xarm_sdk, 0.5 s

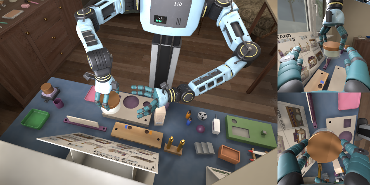R 580 -186 223, 0 0 -100, -99 12 0, 76, tips 19 -44 131, 19 48 131, -19 49 132, -19 -45 131. L 566 -61 225, 42 -91 0, -91 -42 0, 112, tips 19 66 131, 19 -66 131, -19 -66 131, -19 66 131. Base. Camera 967 46 792, -61 -15 -77, -23 97 0
right.set_servo_cartesian([580.0, -185.6, 222.9, 179.9, -0.2, -96.9])
right.set_gripper_position(579)
right.move_thumb(19.1, -44.0, 130.7)
right.move_index(18.6, 48.3, 131.4)
right.move_middle(-18.6, 49.2, 131.6)
right.move_ring(-18.6, -44.8, 131.4)
left.set_servo_cartesian([565.8, -60.8, 225.4, 68.8, -90.0, 46.2])
left.set_gripper_position(850)
left.move_thumb(18.6, 66.1, 131.1)
left.move_index(18.6, -66.1, 131.0)
left.move_middle(-18.6, -66.1, 131.0)
left.move_ring(-18.6, 66.1, 131.0)
base.move(0.0, 0.0, 0.0)

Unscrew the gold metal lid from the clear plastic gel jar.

right.set_servo_cartesian([594.1, -118.2, 281.6, 180.1, -0.2, -111.7])
right.set_gripper_position(467)
right.move_thumb(18.6, -11.7, 124.2)
right.move_index(18.6, -3.4, 118.2)
right.move_middle(-18.6, -2.5, 119.4)
right.move_ring(-18.6, 4.2, 117.3)
left.set_servo_cartesian([565.7, -59.9, 225.8, 240.5, -90.0, -125.5])
left.move_thumb(18.6, 66.1, 131.0)
left.move_ring(-18.6, 66.2, 131.0)
base.move(-0.1, 0.0, 0.0)
